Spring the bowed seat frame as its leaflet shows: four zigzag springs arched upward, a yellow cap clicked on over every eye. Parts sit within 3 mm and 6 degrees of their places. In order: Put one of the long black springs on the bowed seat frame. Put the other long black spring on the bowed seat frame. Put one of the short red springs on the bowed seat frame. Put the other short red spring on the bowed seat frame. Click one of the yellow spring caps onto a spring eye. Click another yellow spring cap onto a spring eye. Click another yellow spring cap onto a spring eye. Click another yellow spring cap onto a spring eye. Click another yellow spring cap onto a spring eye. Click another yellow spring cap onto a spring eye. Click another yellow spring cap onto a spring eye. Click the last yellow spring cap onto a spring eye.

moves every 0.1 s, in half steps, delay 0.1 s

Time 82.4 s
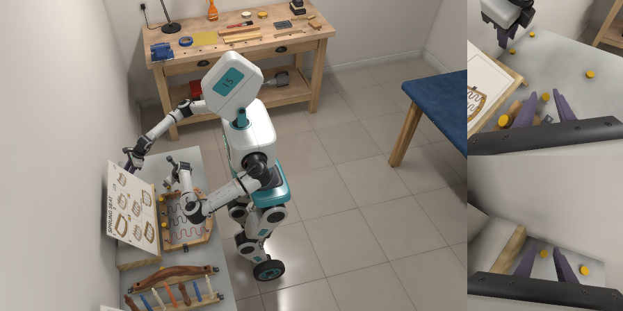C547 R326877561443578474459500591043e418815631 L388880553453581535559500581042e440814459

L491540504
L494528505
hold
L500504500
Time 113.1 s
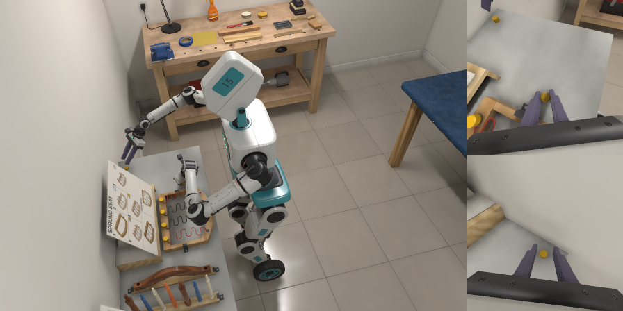C547 R321877594446574461441500581042e425807648 L406887558468588535574500567024e442821462

L529446472498474501500
L535450466499470498500
L538456463499468498500
L542464461500466500500
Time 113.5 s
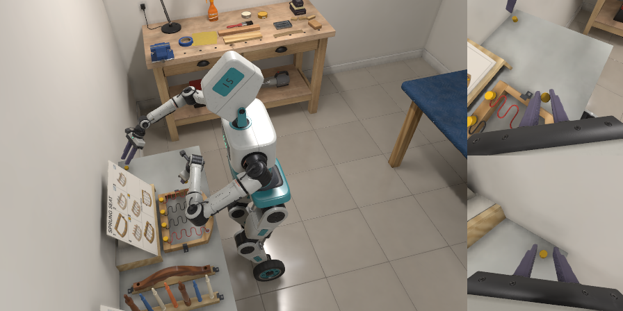C547 R321877594446574461441500581042e425807648 L412875552462588528560500580024e442818458

L544470460500466500500
L547480459499466498500
L548492456497468499500
L548504456497470499500
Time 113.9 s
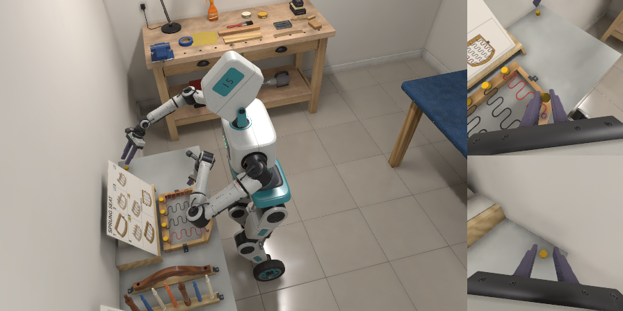C547 R321877594446574461441500581042e425807648 L422870543456588518538500592024e443819457

L544516460500472500500e504506500
L528526474500482500500e497490499
L515530489497492499500e496496502
L505520498
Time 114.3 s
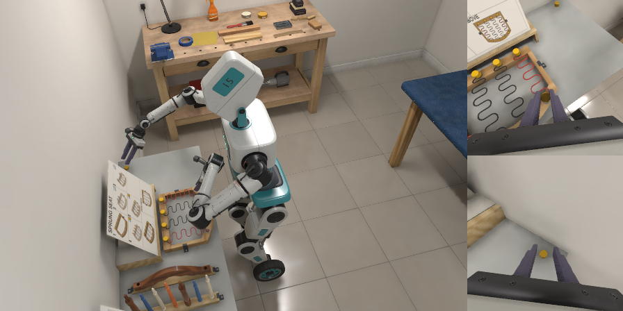C547 R321877594446574461441500581042e425807648 L430873536454588510522500598024e444820456

L502508499
hold
hold
hold
hold
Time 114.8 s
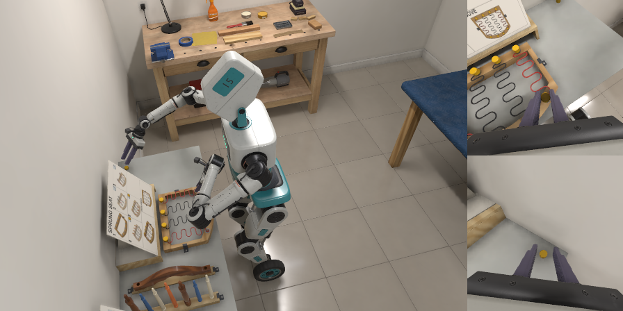C547 R321877594446574461441500581042e425807648 L430875536454588509522501598024e444821457

hold
R497514499 L502508499502500499500
R496530495 L501516497
R494544492 L499520498
R490546493 L500518500
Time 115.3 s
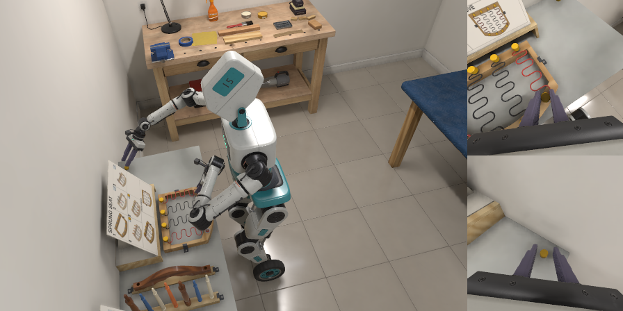C547 R321880594446574461441500581042e424808647 L431877536454588510522500598024e445821456

R493540494 L500518500
R494526496500502500471 L500516500
R497512497 L500516500
L502518499
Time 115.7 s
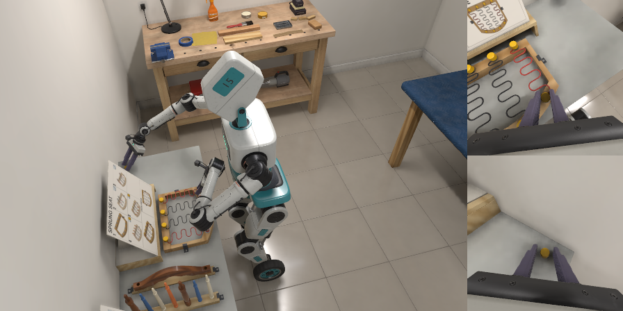C547 R319888592446574461442500581042e423813642 L430880536454588510522500598024e446823455

L502518499
hold
R498502501 L502514499
L502508499
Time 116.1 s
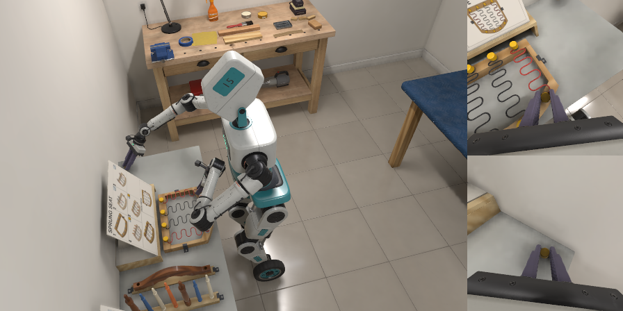C547 R319889592445574461442500581024e423813641 L430880536453588511522500598024e446823455

L502502499
L502498499
hold
L500496500500500500500
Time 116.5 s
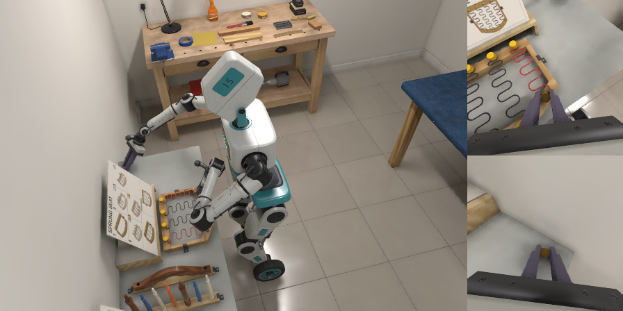C547 R319889592445574461442500581024e423813641 L430880536454588510522500598024e446823455

hold
hold
L500500500
hold
hold
hold
L500500500500500500511
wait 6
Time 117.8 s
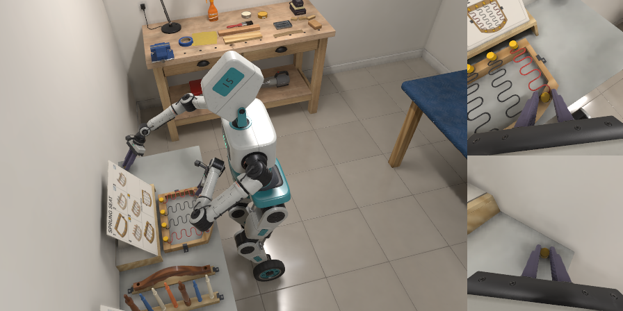C547 R319889592445574461442500581024e423813641 L430880536454588511522500598035e446823455

hold
R504494498499498498500 L502492499
R508476494 L506470495
R521460484500498500500 L502456479500498500526
R550462464500494500500 L487462447501496502500
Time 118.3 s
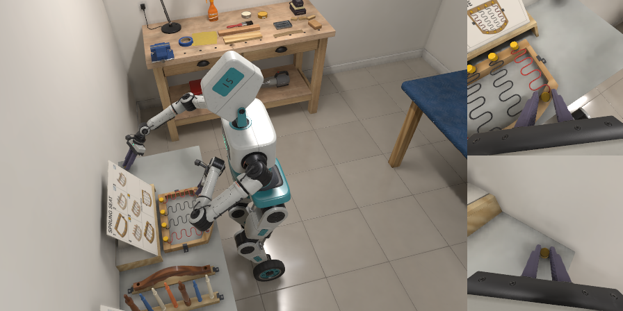C547 R320888592446575461441500581024e423812643 L431879536454588511522500598035e445822455

R574472449500490500500 L473476420500496504500
R584478442500488500500 L463486409500494504500
R585482441500488500500 L462492405500494504500
R587484441499488498500 L461494404500494504500e571460411
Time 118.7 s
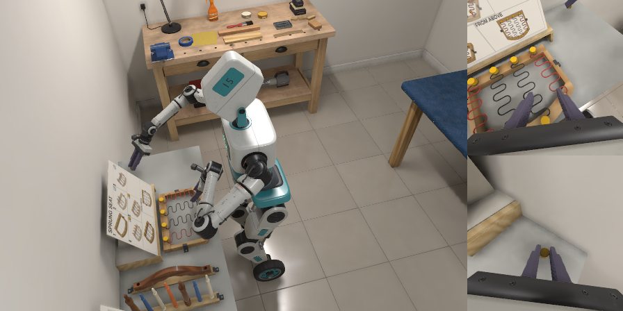C547 R334880582448574458437499577024e427806651 L426871520451587509518500598061e452816439

R586484439499488498500 L462494403500494504500e577458419
R585486440499488498500 L467492403501494506500e586462428
R585486441499488498500 L472492401501494506500
R585484441500488500500 L481492399501494506500
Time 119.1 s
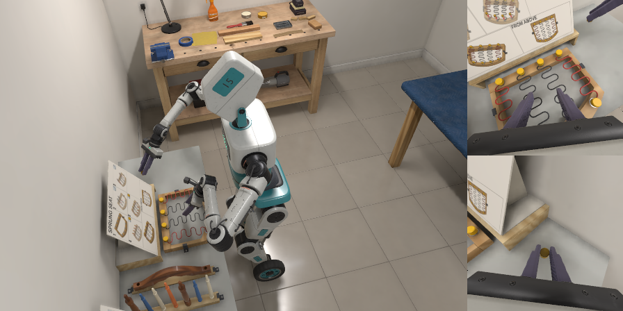C547 R353877569452575454430500572024e430804656 L418870499448585508514500599061e470807421

R585484441500488500500 L490492397499494507500
R585486441499488498500 L504492397498494505500
R585486440499488498500 L514492399500494504500
R584486438500490500500e488510483 L523492402501492506500
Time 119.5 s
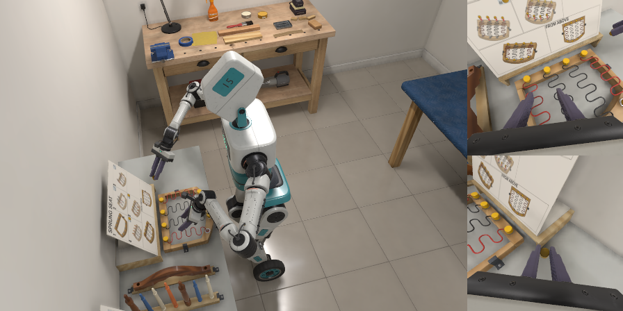C547 R372873556457575450424500565024e431806656 L415868477444583505510500600061e493800410

R583488436498490501500e483508477 L535492403501492506500
R579490433500488500500e479514472 L544492408500494504500
R579490431499488498500e475520459 L550492411500494504500
R577492428499488498500 L556494415500494504500
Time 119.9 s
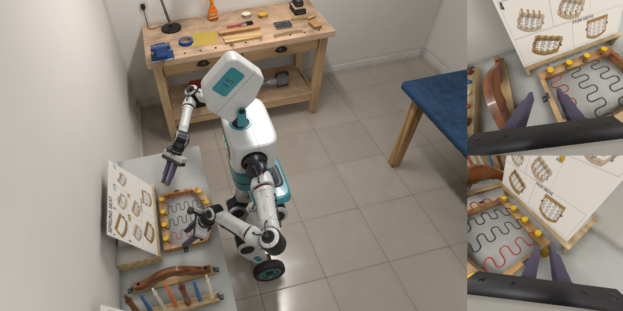C547 R390870542461574446419500559024e428808651 L422866455440580503505500600061e519791409

R574494427500488500500 L559494418500494504500
R572494426500488500500 L559492418500494504500e599456543
R570494422500488500500 L554492425500494504500e579462543
R569498420500488500500 L540494442500496504500
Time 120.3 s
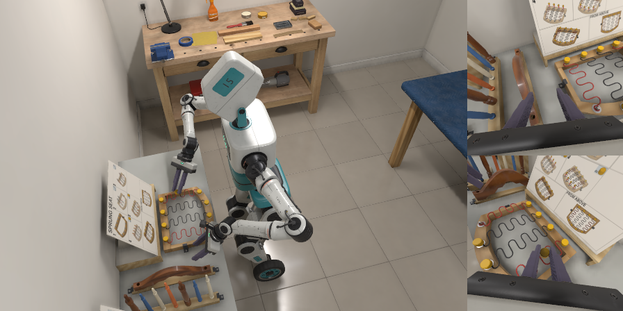C547 R406869525466574443414500552024e421814639 L435864437437578500500500600061e543782416

R567500419500490500500e477524411 L526500464501498502500
R564500418499490498500e483520409 L510500484
R561500417499488498500e490518406
R563500416498488501500e496518405
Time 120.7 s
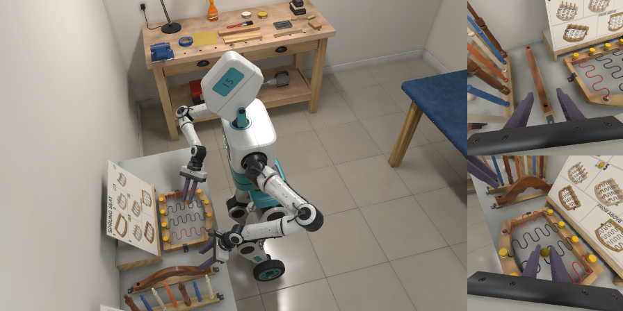C547 R419868510470575440411500545024e416820619 L441864428436577500498499600061e550776421

R563500416498490501500e503516404 L500500500
R561500417500490500500
R561502422500488500500
R557508428500490500500
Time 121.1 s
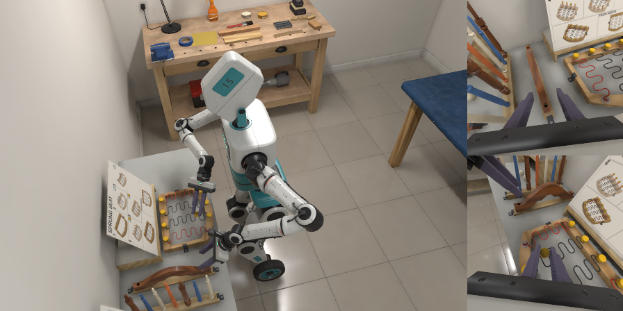C547 R434869489476575438407500537024e417823598 L441863428436577499498499600061e550776421

R545516440497492499500
R527526463497494499500
R514526483
R506514493
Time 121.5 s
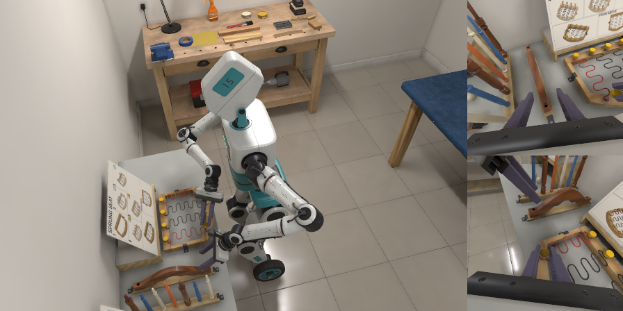C547 R444872476480574436405501531024e421826585 L441864428436577499498499600061e550776421

hold
hold
hold
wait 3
R498510501501500502500
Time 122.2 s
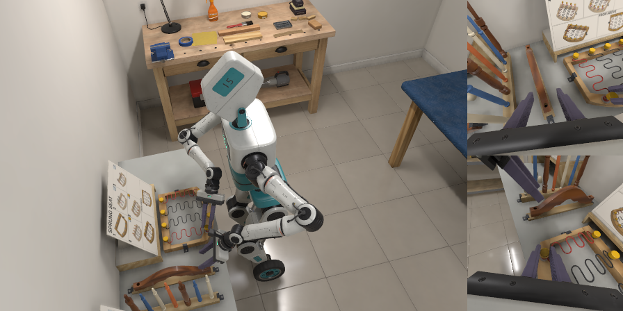C547 R444874475480574436405501531024e422827584 L441864428436577499498499600061e550776421

R498520501503500503500
R500522500
R500520500500500500500
R498518501e502502504
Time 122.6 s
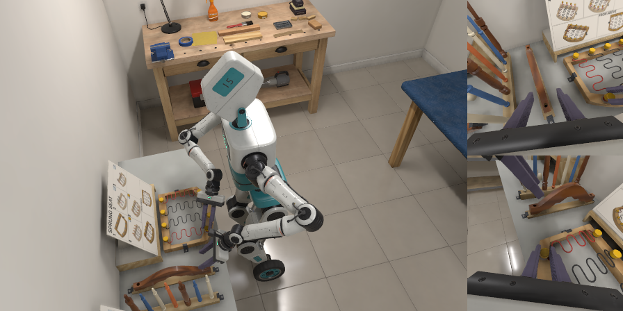C547 R444877475479575437405499531024e422828584 L441864428436577499498499600061e550776421

R500516500
R498514501
R498518501
R498520501
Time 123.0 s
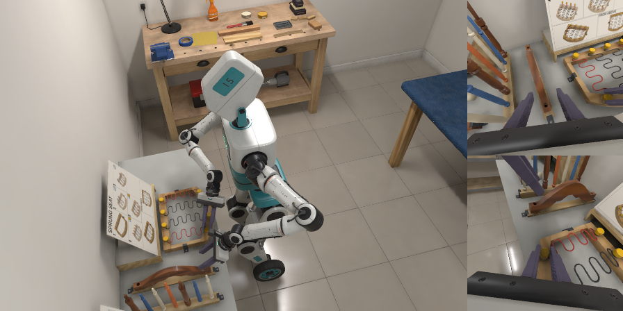C547 R444879475479574436405500531024e423829584 L441863428436577499498499600061e550776421

hold
R498514501
R498508501
R498502501
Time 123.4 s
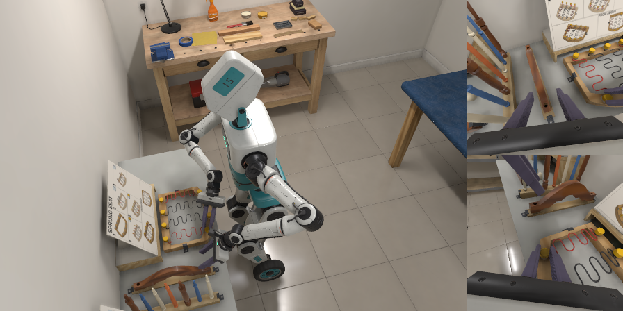C547 R444880475479574436405500531024e423829585 L441864428436577499498499600061e550776421

R498498501
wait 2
R498498501500500500510
R498498501500500500508
hold
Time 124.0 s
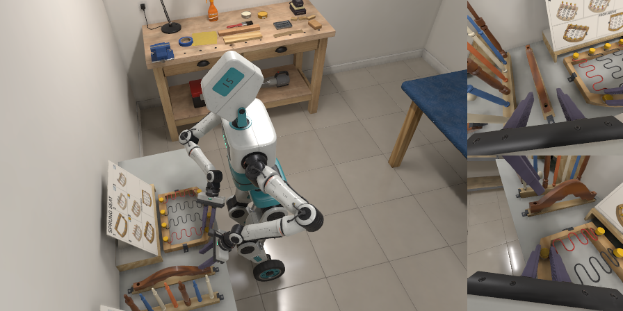C547 R444880475480574436405500530024e423829584 L441864428436577499498499600061e550776421

hold
hold
hold
R502488499
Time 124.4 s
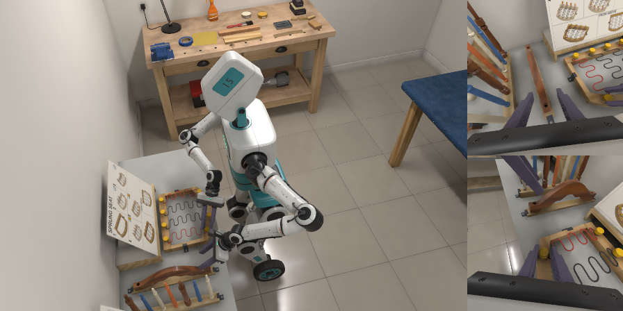C547 R444879475479574437405500531032e422829584 L441864428436577499498499600061e550776421

R502468499
R500444500500500500532
R500424500
R500412500e483454481
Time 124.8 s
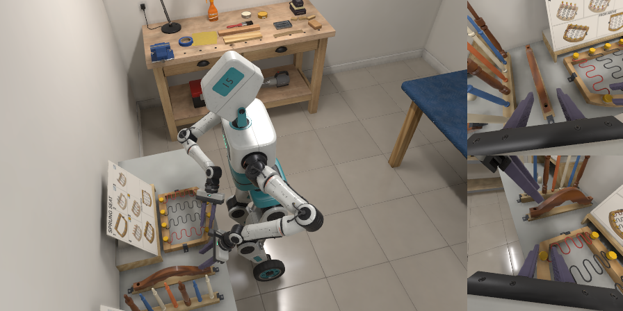C547 R444872475480574436405500531032e421826584 L441864428436577499498499600061e550776421

R501406497
R501404497
R500404500
R500418500
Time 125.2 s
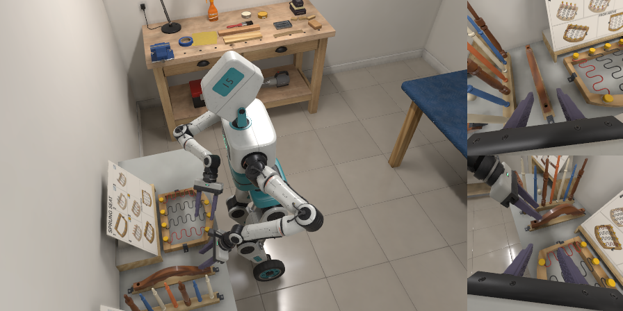C547 R444849475480574436405500531064e418816580 L441864428436577499498499600061e550776421

R500440500
R500466500
R500486500
hold
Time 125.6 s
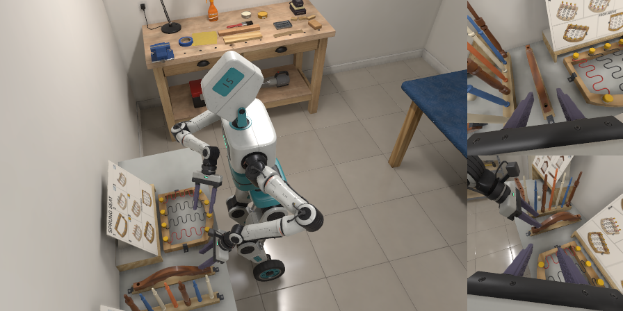C547 R444838475480575436405500530064e416809577 L441864428436577499498499600061e550776421

hold
hold
hold
hold
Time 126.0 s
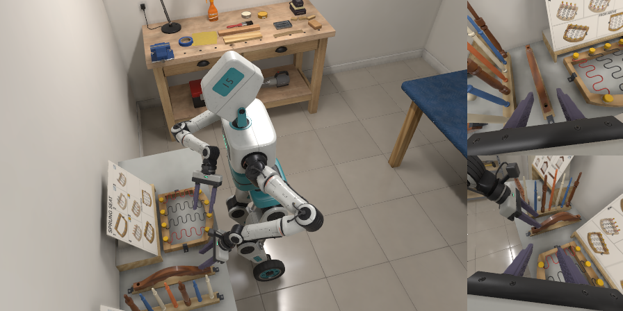C547 R444838475480574436405500531064e416809577 L441864428436577499498499600061e550776421

hold
hold
hold
hold
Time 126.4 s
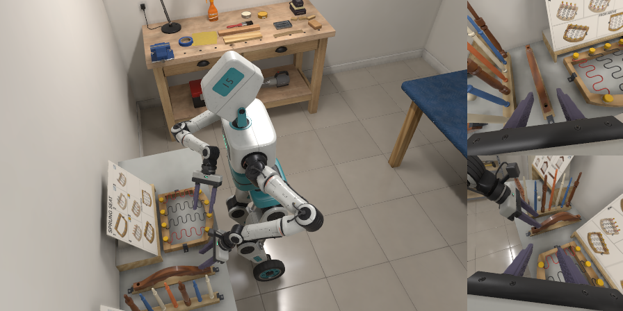C547 R444838475480574436405500531064e416809577 L441864428436577499498499600061e550776421

done
